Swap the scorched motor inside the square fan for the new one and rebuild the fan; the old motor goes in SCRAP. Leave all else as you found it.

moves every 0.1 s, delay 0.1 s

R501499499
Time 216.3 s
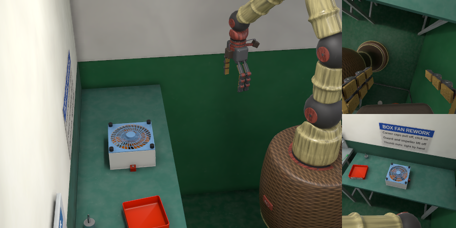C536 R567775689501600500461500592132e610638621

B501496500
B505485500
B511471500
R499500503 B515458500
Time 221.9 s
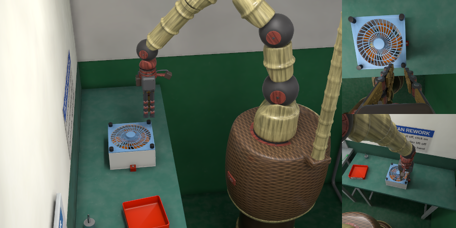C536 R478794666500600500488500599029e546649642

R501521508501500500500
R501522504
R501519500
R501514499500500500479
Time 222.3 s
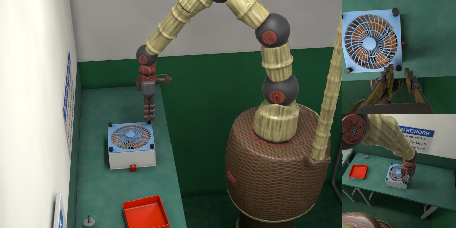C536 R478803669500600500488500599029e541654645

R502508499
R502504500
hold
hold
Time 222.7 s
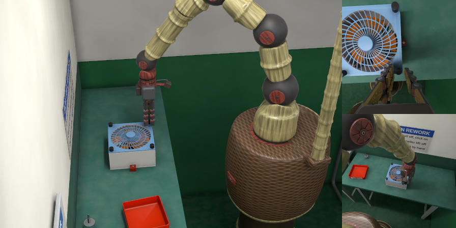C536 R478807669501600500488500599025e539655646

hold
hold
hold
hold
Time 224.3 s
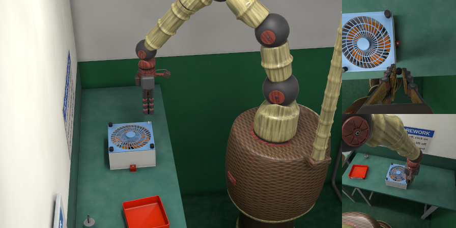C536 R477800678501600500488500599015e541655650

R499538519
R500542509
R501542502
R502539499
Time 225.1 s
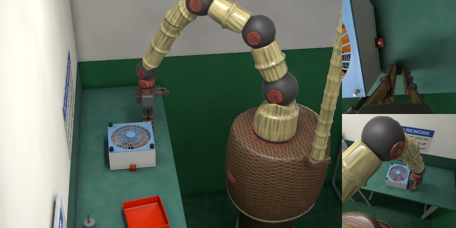C536 R476829685501600500488500599015e528672659

R501500500
R501499499
hold
hold
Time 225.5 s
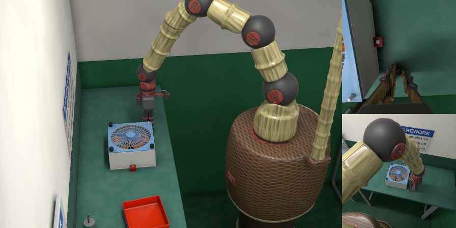C536 R476830685500600501488499599021e528672659

hold
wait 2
R501497499
R501494499
R501487499
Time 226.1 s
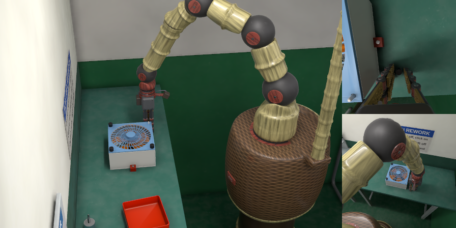C536 R476830685500600501488499599027e528672659

R502479500500500500503
R501469500
R501461499
R499454498
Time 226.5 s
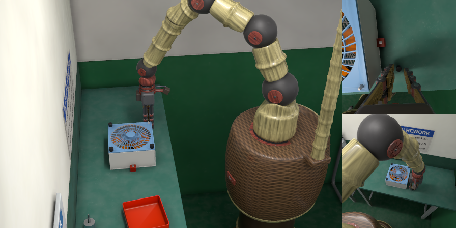C536 R476820685500600501488499599026e533664656

R498453497
R491455493
R482459488
R470467483
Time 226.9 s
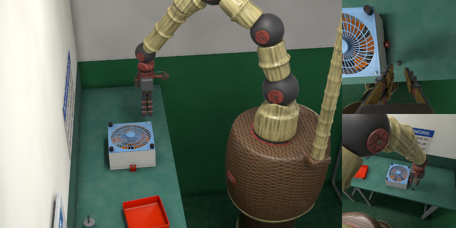C536 R473802683500600501488499599030e539656651

R463477478
R456487474
R453493472499500500500
R454496473
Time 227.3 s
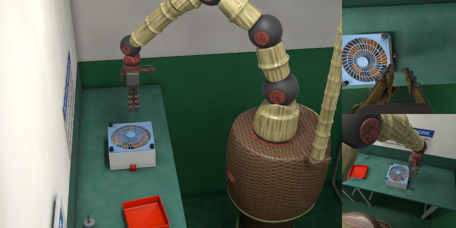C536 R457794674501600501488499599030e532658646

R459499476
R469503481
R478507486
R488507492
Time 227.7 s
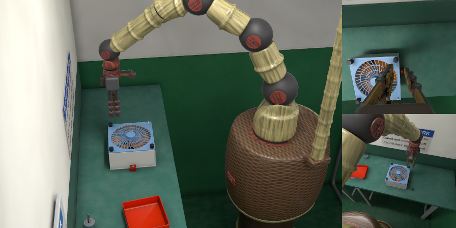C536 R441796665501600501488500599030e523665643

R494505496
hold
hold
hold
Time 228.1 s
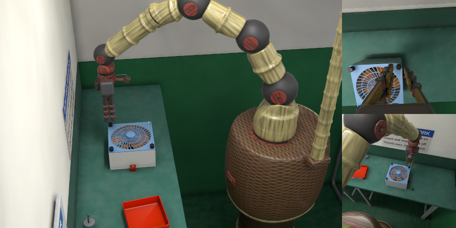C536 R438798664501600500488500599030e522666643

hold
R501500500
R501503500
R502508500
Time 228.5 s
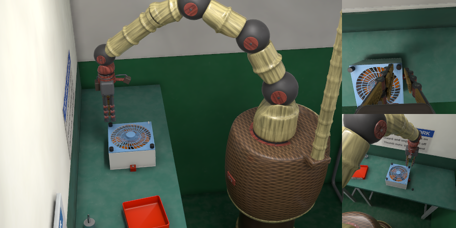C536 R438799664500600500488500599030e521667643

R502513500
R502516500
R501516499500500500479
R501511499
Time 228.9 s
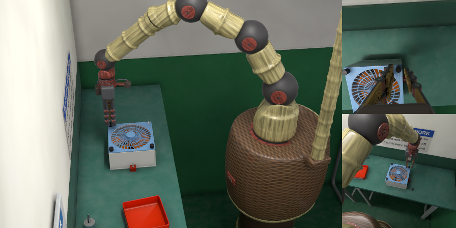C536 R438805664501600500488500599030e519670644

R501505499
hold
hold
hold
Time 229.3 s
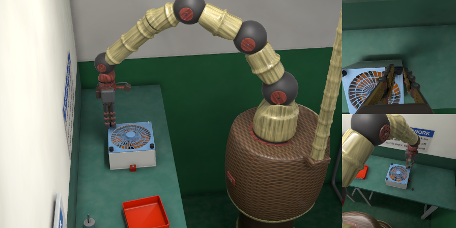C536 R438807664501600500488500599017e518671644

hold
hold
hold
R501497500
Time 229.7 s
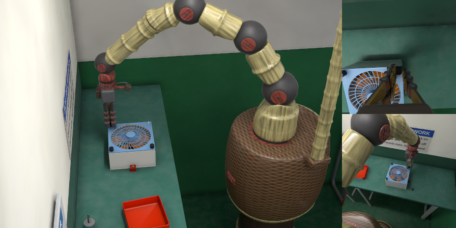C536 R438807664501600500488500599015e518671644

R501495500
R501489500
R501481500
R502475500
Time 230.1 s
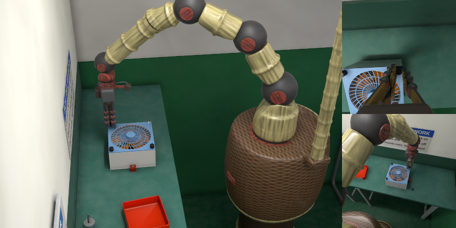C536 R438804664501600500488500599015e519669644

R502477500
R499482504
R495488509
R490498519
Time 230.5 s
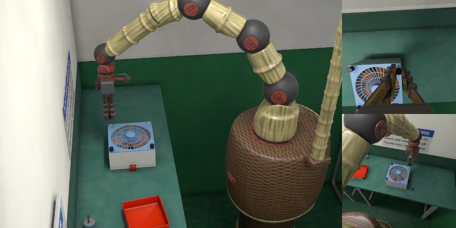C536 R437797666501600500488500599015e521667644

R485508527
R485521529
R487530525
R493538515
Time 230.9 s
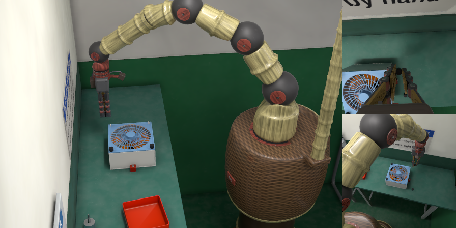C536 R431805677502600500488501599015e514677650

R498542506
R501543501
R501540500
R502532500
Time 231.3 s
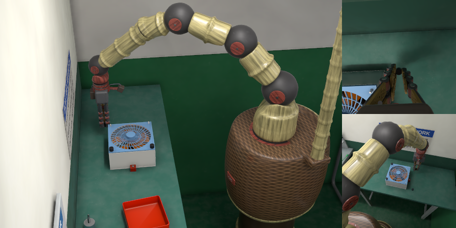C536 R430822679501600500488500599015e509687653

R502523500
R501512500
R502505499500500500511
R501500499
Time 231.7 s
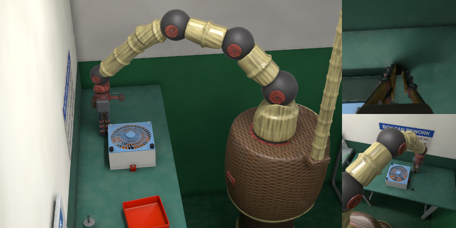C536 R430830679501600500488500599015e507692654

hold
hold
hold
hold
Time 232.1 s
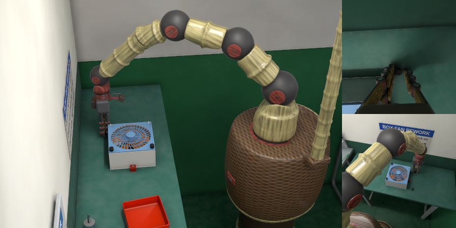C536 R430830679501600500488500599026e507692654

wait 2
R501496499
R501493499
R501485499
R502477500
R501465500
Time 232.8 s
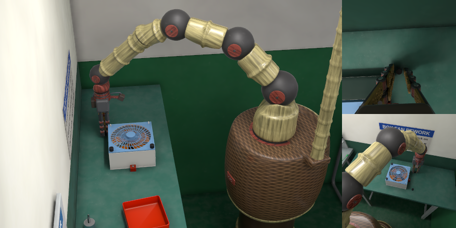C536 R430827679501600500488500599026e508689653

R502457499500500500503
R501451499
R502453497500500500500
R503459491
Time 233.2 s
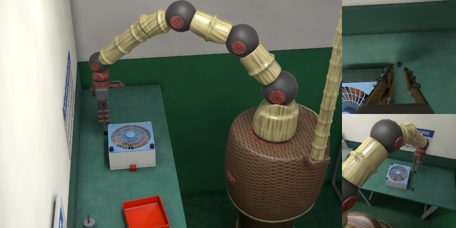C536 R430810679501600500488500599026e514678651

R505467483
R508478471
R510487460
R514495450
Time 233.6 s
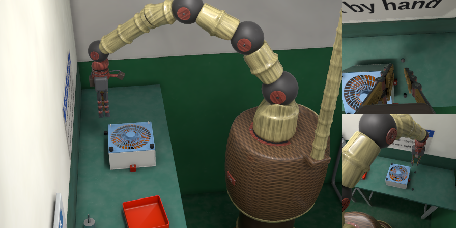C536 R432799670500600500488500599029e518670645

R515497443
R516499440
R515498440
R515499444
